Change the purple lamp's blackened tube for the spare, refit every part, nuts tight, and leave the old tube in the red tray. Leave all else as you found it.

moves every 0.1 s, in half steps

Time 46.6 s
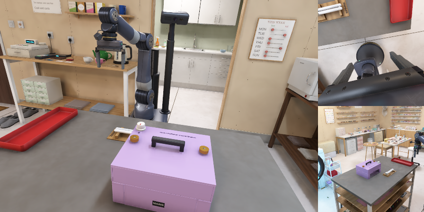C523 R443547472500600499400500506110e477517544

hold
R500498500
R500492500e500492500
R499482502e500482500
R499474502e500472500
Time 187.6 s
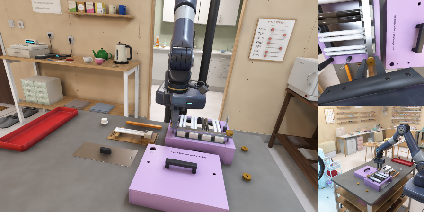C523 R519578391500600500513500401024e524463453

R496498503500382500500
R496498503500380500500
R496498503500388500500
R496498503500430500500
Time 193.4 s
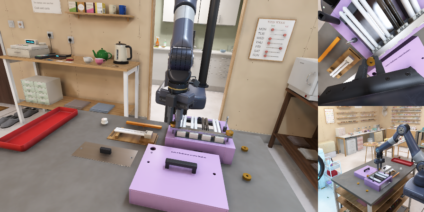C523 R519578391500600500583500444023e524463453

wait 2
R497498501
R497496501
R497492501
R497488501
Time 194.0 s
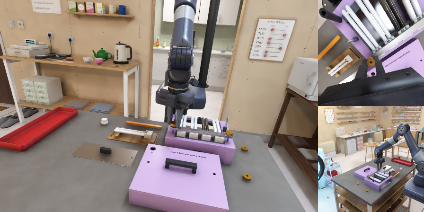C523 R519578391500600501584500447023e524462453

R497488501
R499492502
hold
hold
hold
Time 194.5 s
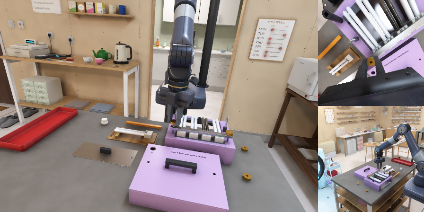C523 R519576391500600500584500446023e524462454

R497482501
R496468500500504500500
R487468491499516502500
R476482481499532502500
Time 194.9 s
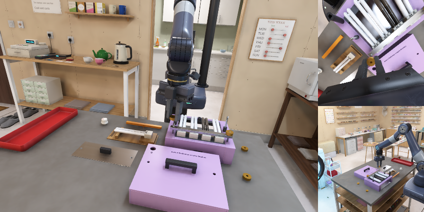C523 R517571390500600500579500439023e524461456

R458498468500556500500
R444512456500576500500
R435526447500588500500
R431534442497592501500
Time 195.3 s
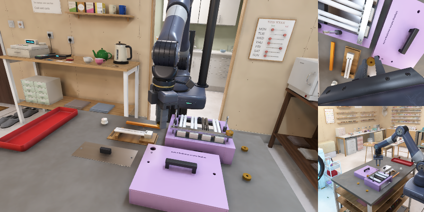C523 R505575379500600501534501406023e518467449

R429538441497596501500
R431542445499596502500
R433546446499594502500
R433550446499592502500
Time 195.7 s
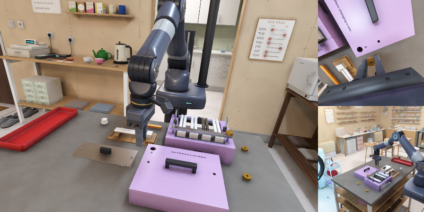C523 R490584366500600500465500406023e510480437

R437554448498586499500
R443558453498578499500
R455556464499562502500
R470552476499544502500
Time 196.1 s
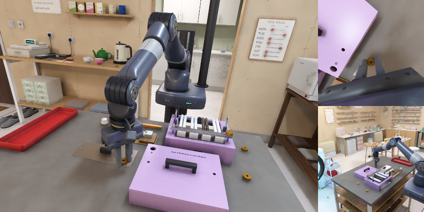C523 R479597357500600500422500437023e503497429

R484542487499524502500
R495530497
R499516502500502500500
hold
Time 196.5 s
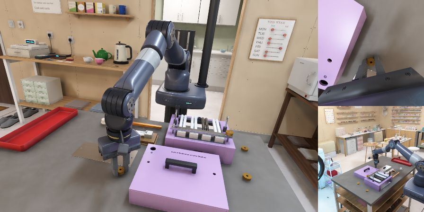C523 R478603356500600500418500443023e501504426

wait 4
R502496501
hold
hold
hold
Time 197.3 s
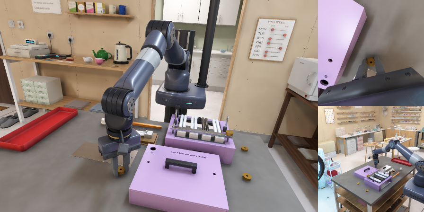C523 R478602356500600500418500443023e501504426

R499500502
R499502502
R499504502
R501506503
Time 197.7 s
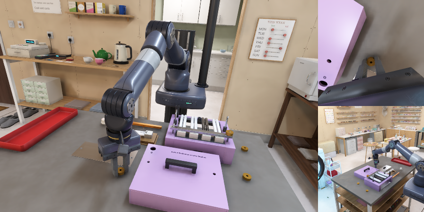C523 R478603356500600500418500443023e501504426

R501506503
R501504503
R501506503
R499498502
hold
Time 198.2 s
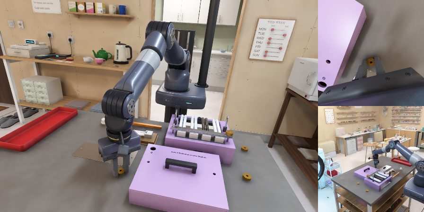C523 R478604356500600500418500443023e501505426

hold
R501498503
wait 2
R501498503500500500511
hold
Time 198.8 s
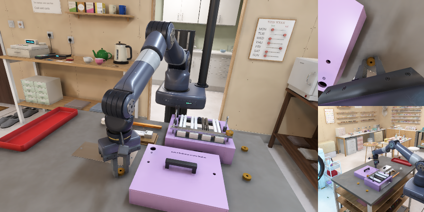C523 R478604356500600501418500443028e501505426

hold
hold
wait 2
R499478502
R501452503498502499500
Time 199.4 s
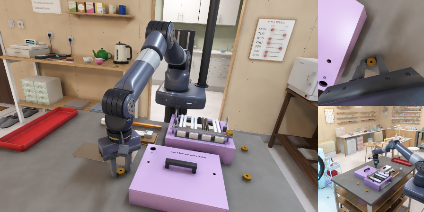C523 R478603356500600501418500443034e501504426

R515430505498516499500
R532420512500532500500
R558424518500554500500
R579436525500574500500
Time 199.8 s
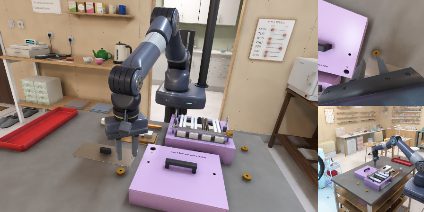C523 R485587358500600500407500464034e506491431

R593450529500588500500
R597460529502594501500
R599468530500596500500
R603472532500600500500
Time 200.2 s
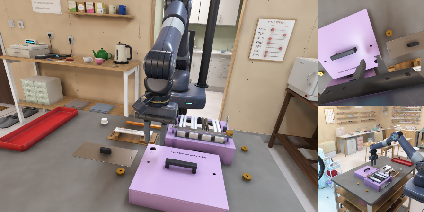C523 R506578364500600500405500530034e517478437

R602476534500600500500
R603478532500602500500
R603480532500602500500
R602482534500600500500
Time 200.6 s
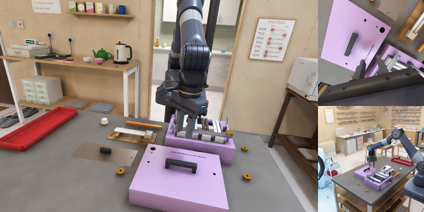C523 R528573371499600500451500587034e528471443

R602484534498600499500
R603484532498602499500
R601484531501600498500
R596484531501596498500
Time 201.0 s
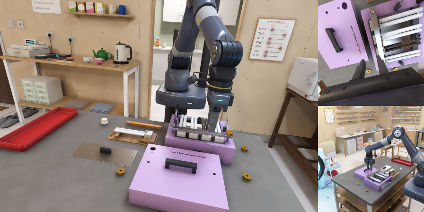C523 R550570377500600500523500597034e538467448

R582486528500582500500
R565486522498566499500
R546486516498548499500
R529486510500530500500
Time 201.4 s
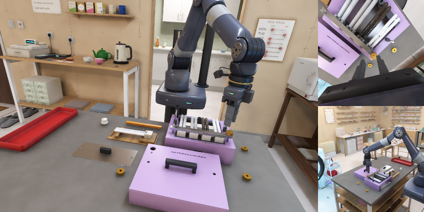C523 R565568382500600500567501574034e545465451

R511490505500514500500
R501496503
hold
hold
hold
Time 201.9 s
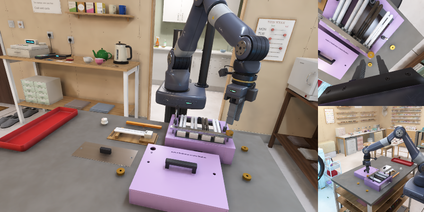C523 R567567383500600500571500570034e545465452

hold
hold
hold
R496498503
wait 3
R497514501
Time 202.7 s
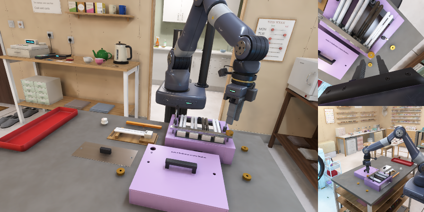C523 R567567383500600500571501570034e545465452

R496530503
R496544503
R499548502
R499540502
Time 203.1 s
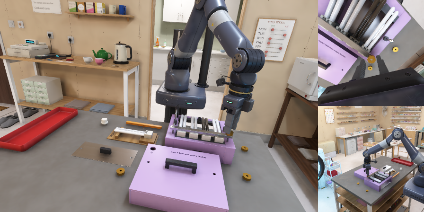C523 R566575383500600500571500570034e546468449

R499526502
R498512504
hold
hold
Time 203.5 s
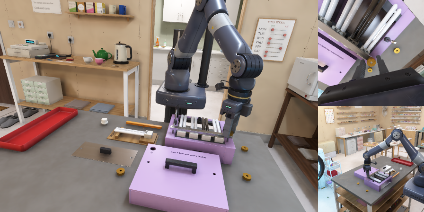C523 R566579383500600500571500570034e547469447

R499498502500502500475
hold
hold
R497498501
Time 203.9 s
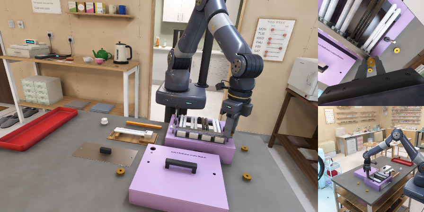C523 R567579383500600500572500570024e547469447

hold
hold
R497498501501450498500
R497498501501400498500
R497498501501382498500
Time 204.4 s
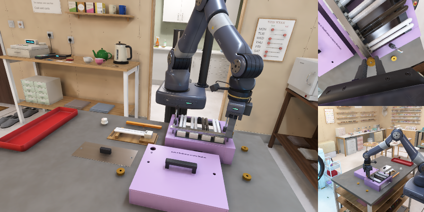C523 R566579383500600500533500594024e547469447

R497498501501382498500
R499498502501380498500
R498498504501380498500
R498498504500380500500
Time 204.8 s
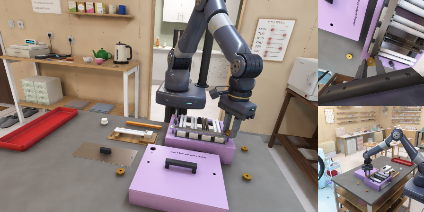C523 R567579382500600500448500585024e547469447

R498498504500382500500
R498498504502380501500
R497498505502380501500
R497498505502382501500
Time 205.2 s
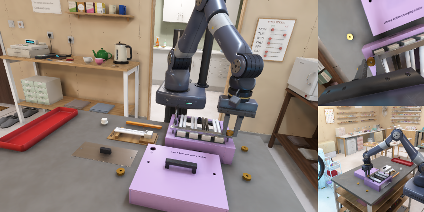C523 R567579382500600499401500513024e547469447

R496498504502380501500
R496498504502380501500
R496498504502380501500
R496498504502380501500
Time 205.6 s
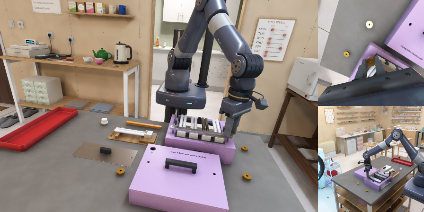C523 R567579382500600500421500439024e547469447

R496498504502382501500
R494498504500380500500
R494498504500380500500
R494498504502380501500
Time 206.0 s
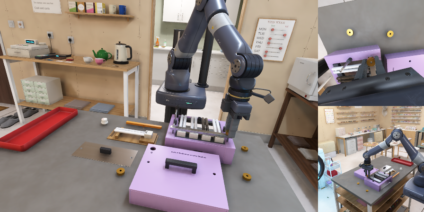C523 R567579383501600500496500400024e547469447

R494498504502380501500
R496498503500380500500
R496498503500380500500
R496498503500380500500
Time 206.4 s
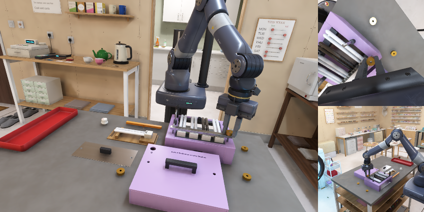C523 R567579382500600500582500443023e547470447

R496498503500388500500
R496498504500430500500
R496498504500474500510
R496498504500496500509
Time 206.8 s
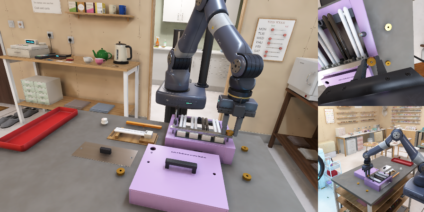C523 R566579383500600500598500482032e547469447

hold
hold
R499498502500508500500
R499498502500550500500
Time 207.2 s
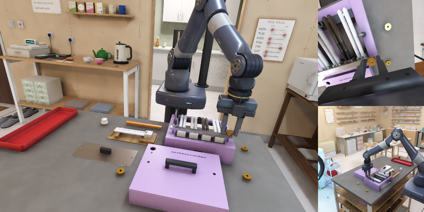C523 R566579383500600500597500475032e547469447

R499500502500594500500
R499500502500614500500
R499498502500620500500
R499498502499620502500
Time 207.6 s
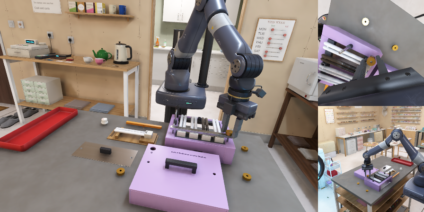C523 R566579383500600500547500412032e547470447

R497498501499620502500
R499498502498620499500
R498498504498620499500
R498498504500620500500
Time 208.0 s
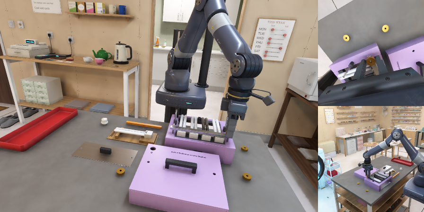C523 R566579383500600500461500408032e546469447

R497498501500618500500
R497498501500620500500
R499498502500618500500
R499498502500620500500
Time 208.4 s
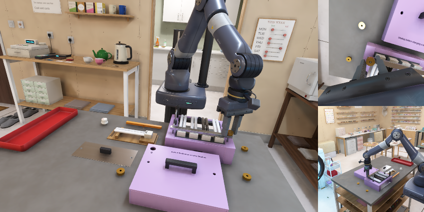C523 R566579383500600500404500472032e546469447

R499498502500620500500
R498498504500620500500
R498500504500618500500
R499498502499620502500
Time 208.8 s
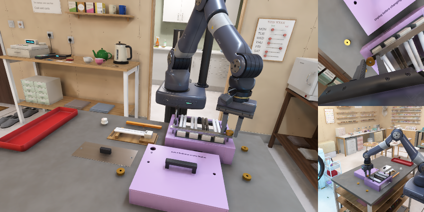C523 R566579383500600500418500557032e546469447

R497498501499618502500
R499498502500620500500
R498500504500618500500
R499498502498620499500
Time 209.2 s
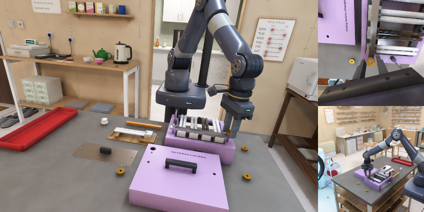C523 R566579383500600500492500600032e547470447

R499498502497620501500
R497498501500618500500
R498498504500610500500
R496498503500570500500
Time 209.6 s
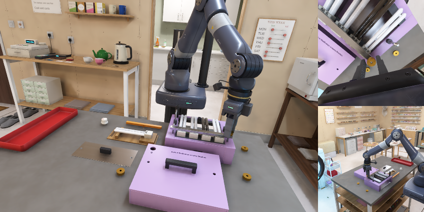C523 R566579383500600500568500574032e547469447

R499498502500526500487
hold
hold
hold
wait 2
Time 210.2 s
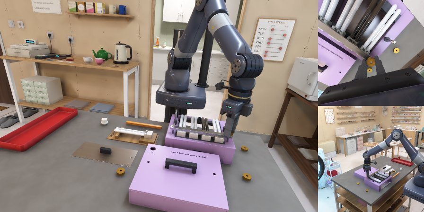C523 R567579383500600501571500570024e547470447

R497498501498450499500
R497498501498400499500
R497498501500382500500
R497498501500380500500
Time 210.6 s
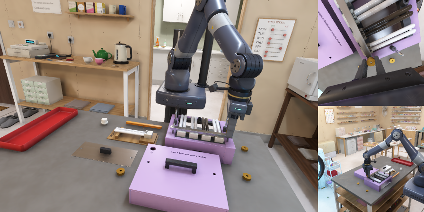C523 R567579383500600500521500598024e547469447

R497498501500382500500
R498498504500382500500
R498498504500382500500
R498498504501382498500
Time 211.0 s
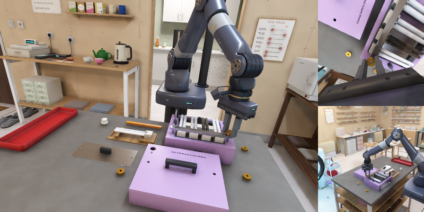C523 R567579382500600500438500578024e547469447

R498498504501382498500
R496498503500380500500
R496498504500380500500
R496498504502382501500
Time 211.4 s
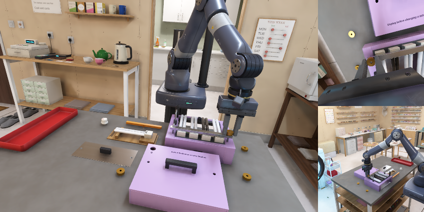C523 R567579382500600499400500502024e547469447

R496498504502380501500
R496498503500382500500
R496498503500380500500
R496498503500380500500
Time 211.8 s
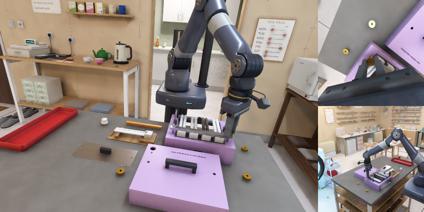C523 R567579383500600500435500424023e547469447

R496498503500380500500
R496498503500380500500
R496498503500380500500
R496498503500380500500
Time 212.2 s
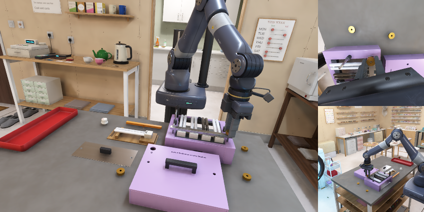C523 R567579383500600500518500402023e547469447

R496498503500380500500
R496498503500380500500
R496498503500380500500
R496498503500390500500
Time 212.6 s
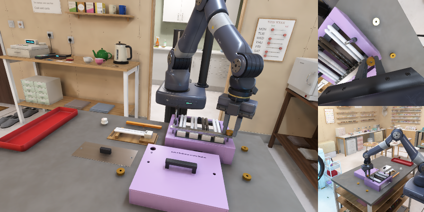C523 R567579383500600500588500452023e547469447

R496498503500430500500
R496498503500474500510
R496498503502496501509
hold
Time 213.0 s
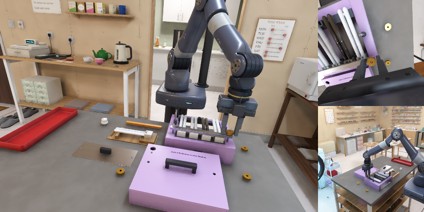C523 R566578383500600500598500481033e547469447

hold
R498498504498508499500
R498498504498550499500
R497498501500594500500
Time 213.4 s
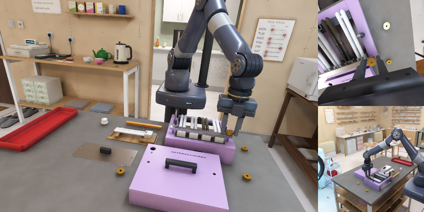C523 R566579383500600500594500467032e547469447

R497500501500616500500
R499500502500620500500
R499498502500618500500
R499498502500620500500
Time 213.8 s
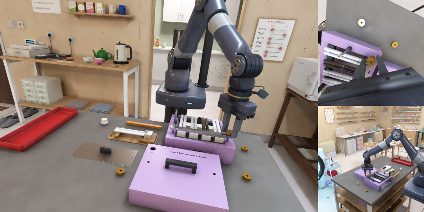C523 R566579383500600500546500411032e547469447

R498498504499620502500
R498498504499618502500
R499498502500620500500
R497498501498618499500
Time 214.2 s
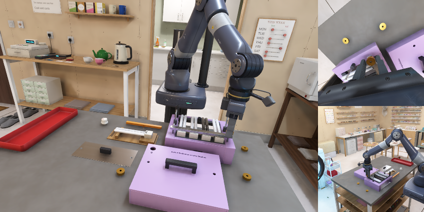C523 R567579383500600500450500414032e547469447

R497498501500618500500
R499498502500618500500
R499500502500620500500
R498498504499620502500
